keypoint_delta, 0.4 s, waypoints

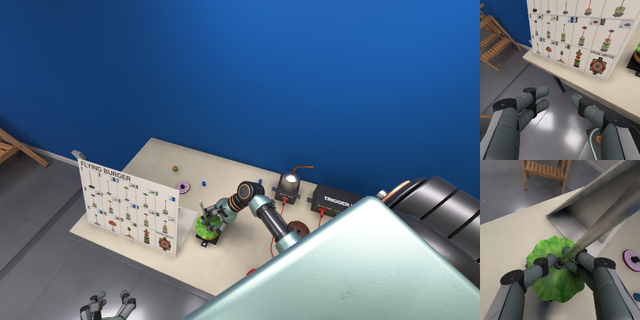R -121 753 279, -67 71 -19, -50 -26 83, 10, tips 0 -14 145, 12 11 146, -12 15 147. L -342 653 39, -36 69 63, 93 27 24, 32, tips 0 25 146, 12 -24 147, -12 -24 147. Base. Head -30 52. Camera 1700, 0 79 62, 100 0 0

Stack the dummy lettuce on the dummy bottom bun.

R500500500498498504502501497t500500500i500500500 L500500500504501502496499500t500500500i500500500m500500500
